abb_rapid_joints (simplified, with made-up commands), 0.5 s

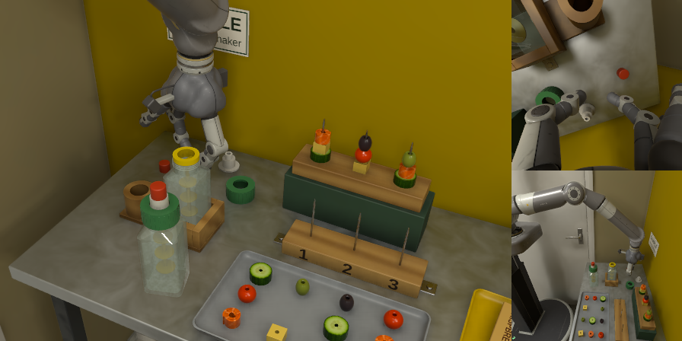R joints -13 71 -8 59 -1 58 -84, 764 130 917, 2 6 -100, 34 94 6, 36, tips 0 -31 176, 30 124 157, 0 29 178, -30 124 157. Torso joints 937. Base. Camera 57 -377 1500, 71 38 -59, 49 -87 2
MoveAbsJ [-13.5,70.9,-8.4,58.9,-0.9,57.5,-84.0], v10, fine, tool0;
g_MoveTo 36.0;
Set_thumb [0.0,-30.6,175.6];
Set_index [30.3,124.2,157.3];
Set_middle [0.0,28.7,178.1];
Set_ring [-30.3,124.4,157.3];
Set_torso [937.1];
Set_base [0.0,0.0,0.0];

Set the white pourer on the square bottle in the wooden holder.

MoveAbsJ [-11.7,67.2,-5.1,64.0,-3.0,51.2,-94.2], v50, fine, tool0;
g_MoveTo 36.5;
Set_thumb [0.0,-30.8,175.7];
Set_index [30.3,124.8,156.7];
Set_middle [0.0,29.1,178.2];
Set_ring [-30.3,124.2,157.2];
Set_base [-0.2,0.0,0.0];
